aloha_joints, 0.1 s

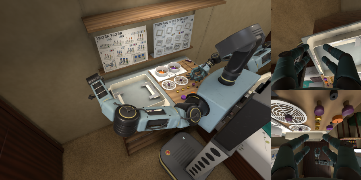R joints 46 111 -74 129 -26 48 -10, 320 -262 116, 18 80 -57, -98 22 -1, 33, tips 19 -25 131, 19 24 131, -19 25 132, -19 -25 131. L joints 138 68 -143 82 -63 90 -25, 454 441 180, -9 -15 -99, 86 -50 0, 33, tips 19 25 131, 19 -24 131, -19 -24 131, -19 24 131. Torso joints 648. Base. Camera -65 580 828, 58 -38 -72, -60 -80 -6
[2.406, 1.179, -2.488, 1.434, -1.108, 1.564, -0.430, 0.29, 0.019, 0.025, 0.131, 0.019, -0.024, 0.131, -0.019, -0.024, 0.131, -0.019, 0.024, 0.131, 0.799, 1.944, -1.287, 2.243, -0.462, 0.833, -0.180, 0.29, 0.019, -0.025, 0.131, 0.019, 0.024, 0.131, -0.019, 0.025, 0.132, -0.019, -0.025, 0.131, 0.648, 0.000, 0.000, 0.000]

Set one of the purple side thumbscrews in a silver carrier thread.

[2.400, 1.178, -2.488, 1.424, -1.104, 1.562, -0.439, 0.29, 0.019, 0.025, 0.131, 0.019, -0.024, 0.131, -0.019, -0.024, 0.131, -0.019, 0.024, 0.131, 0.797, 1.941, -1.281, 2.247, -0.468, 0.827, -0.169, 0.29, 0.019, -0.025, 0.131, 0.019, 0.024, 0.131, -0.019, 0.025, 0.132, -0.019, -0.025, 0.131, 0.648, -0.005, -0.016, -0.008]
